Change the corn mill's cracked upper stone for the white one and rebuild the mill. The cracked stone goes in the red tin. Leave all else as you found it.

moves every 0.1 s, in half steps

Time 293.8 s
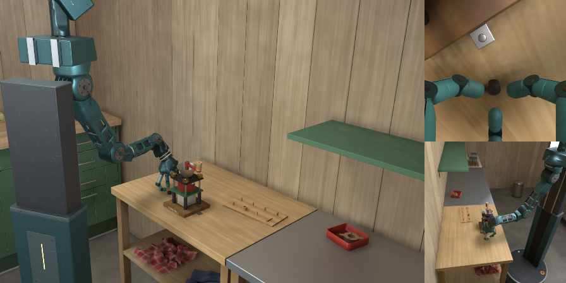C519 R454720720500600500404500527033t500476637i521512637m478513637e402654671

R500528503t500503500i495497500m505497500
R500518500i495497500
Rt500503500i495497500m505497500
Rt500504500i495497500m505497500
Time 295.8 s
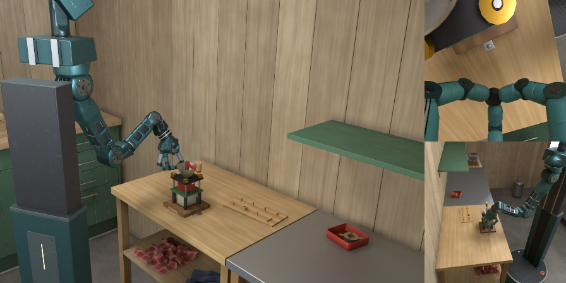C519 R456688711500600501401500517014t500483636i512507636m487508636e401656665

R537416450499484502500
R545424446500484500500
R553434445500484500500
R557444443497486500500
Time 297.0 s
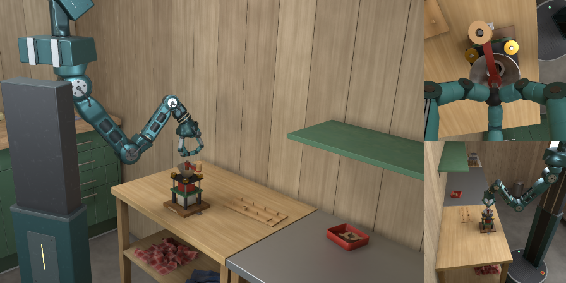C519 R478664688500600500400500497014t500483636i512507636m487508636e419650661

hold
R498512499
R498522499
R497524500
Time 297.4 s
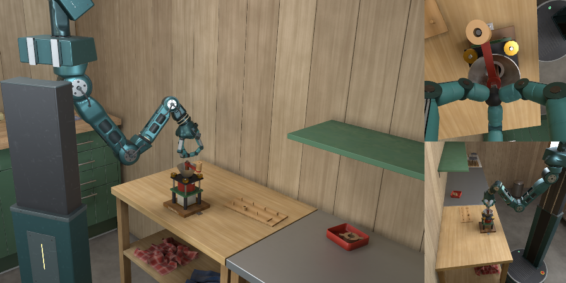C519 R477665688500600500400500497014t500483636i512507636m487508636e418651661

R497518500
R499512502
R500510500
R500510500
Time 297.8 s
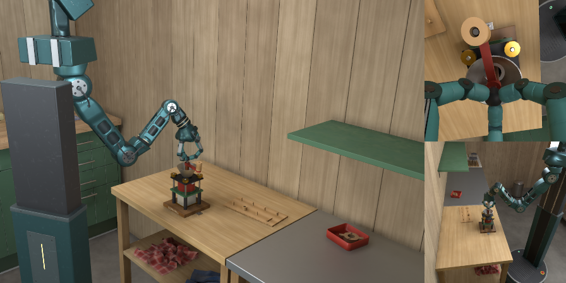C519 R477669688500600500400500497014t500483636i512507636m487508636e416653660

R500510500
R500510500
R500510500
R500512500
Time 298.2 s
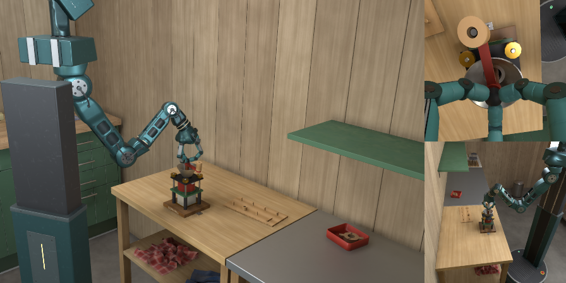C519 R477671688500600500400500497014t500483636i512507636m487508636e415653659

R500514500
R498516499
R498520499
R500522500
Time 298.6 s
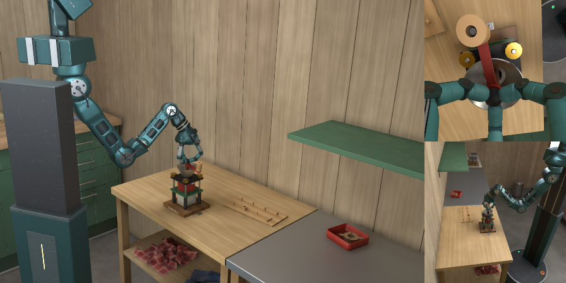C519 R477672688501600501400501497014t500483635i512507636m487508635e415654659

hold
hold
hold
R498524499
R498528499
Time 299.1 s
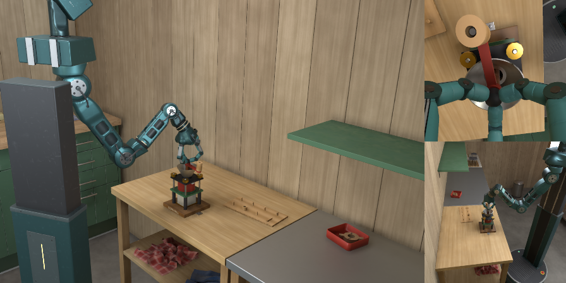C519 R477672688502600501400502497015t500483635i512507635m486508635e415654659

R497530500
R497532500
hold
hold
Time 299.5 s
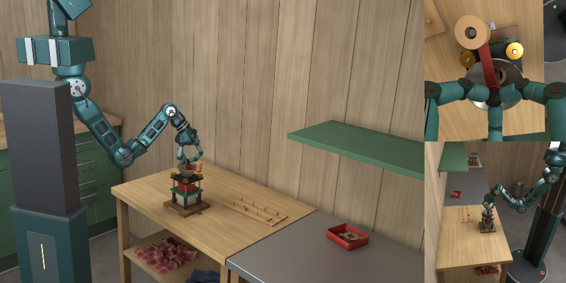C519 R477672688502600501400502497015t500483635i512507635m486508635e414654659

R500524500
R500518500
R500512500
R498504499
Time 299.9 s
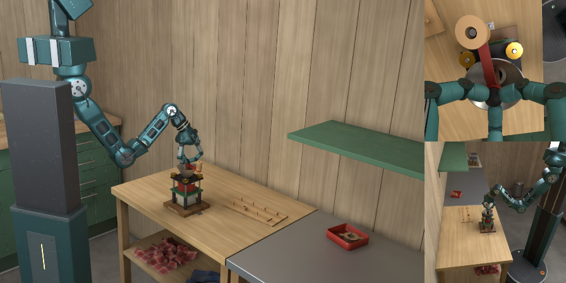C519 R477672688501600501400501497015t500483635i512507635m486508635e415654659

R498498499
R500494500
R500494500
hold
Rt500517487i478487478m522487479
hold
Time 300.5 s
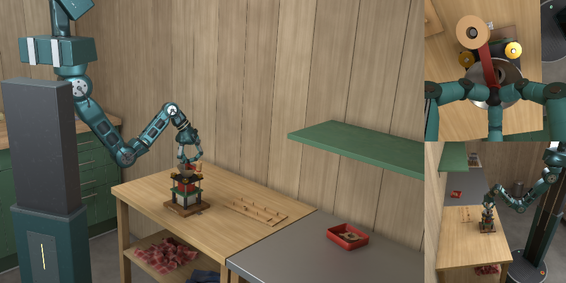C519 R477672688500600500400500497014t500483636i512507636m487508636e415653659

hold
R498500499
hold
R498498499
hold
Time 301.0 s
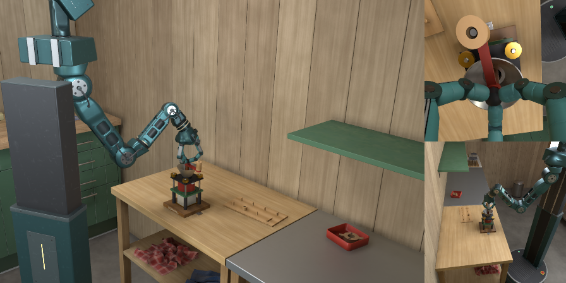C519 R477672688500600500400500497014t500483636i512507636m487508636e415653659

hold
R500500500
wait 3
Rt500513491i482490484m518490485
Rt500505497i493496495m507496495
Rt500499500i500500501m500500501
Ri501501500m499501500
Rt500498500i502501500m498501500
Rt500498499i502501499m498501499
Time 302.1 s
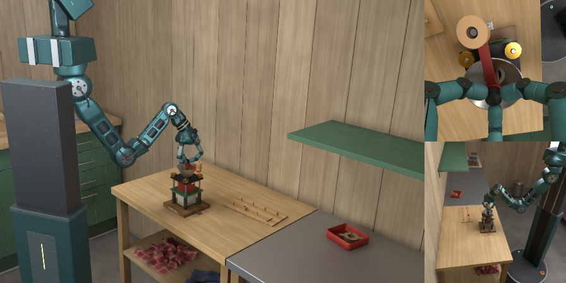C519 R477672688500600500400500497019t500481636i514508637m485509636e415653659

Rt500494500i506504500m495503500
Rt500489500i511506500m491505500
Rt500487504i514508503m487508503
Ri512507505m488507505
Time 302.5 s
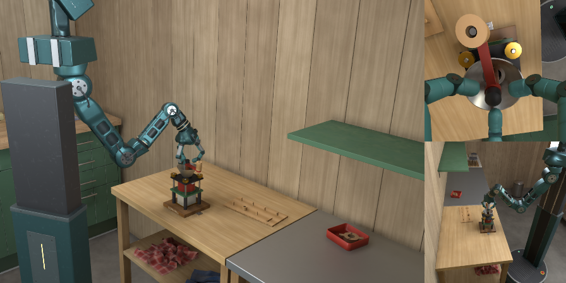C519 R477672688500600500400500497038t500470637i523513637m477513637e415653659

Rt500495503
Ri504502502
R500496500
R499484502
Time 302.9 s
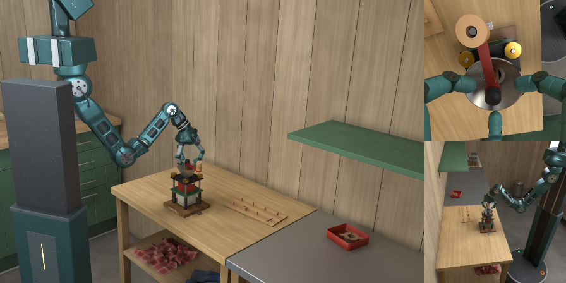C519 R477672688500600500400500497054t500465640i531518641m469518641e415653659

R497470508
R489468524
R478472544
R462470564
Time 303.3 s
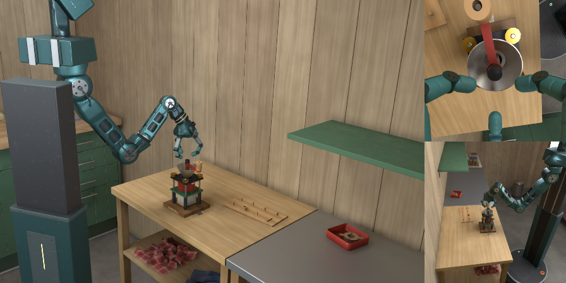C519 R475666693500600500400500497054t500465640i531518641m469518641e416651663

R449468577
R442472577500498500500
R441478568
R451484553502498501500
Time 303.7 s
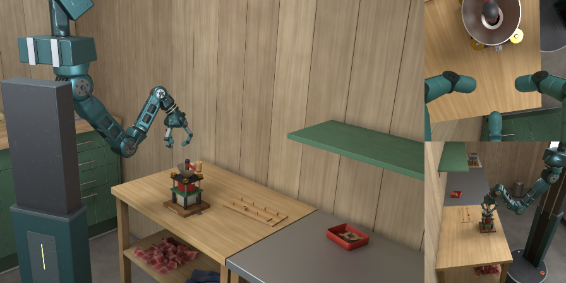C519 R462659710501600500400501496054t500465640i531518641m469518641e413648673

R466490540
R483496522
hold
hold
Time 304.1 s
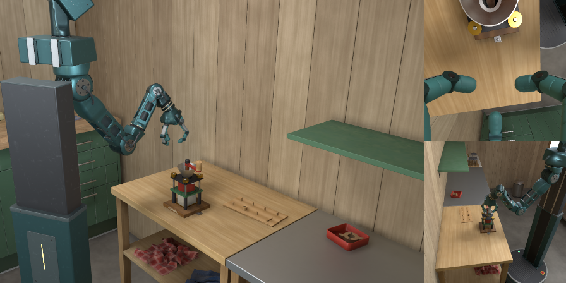C519 R458658714500600500400500496054t500465640i531518641m469518641e411647677

hold
hold
hold
hold
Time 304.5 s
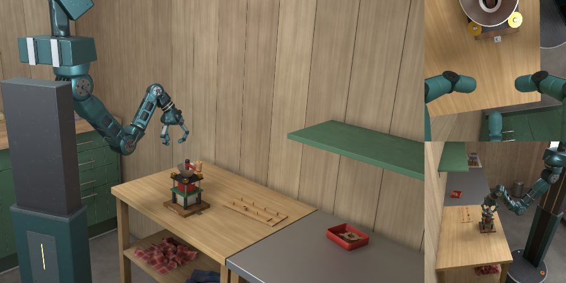C519 R459658714500600500400500496054t500465640i531518641m469518641e412647676

hold
hold
hold
hold
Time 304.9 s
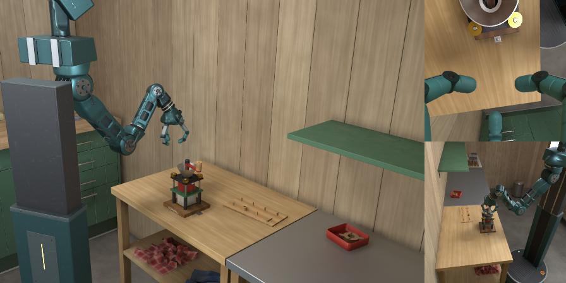C519 R459658714500600500400500496054t500465640i531518641m469518641e412647676

done
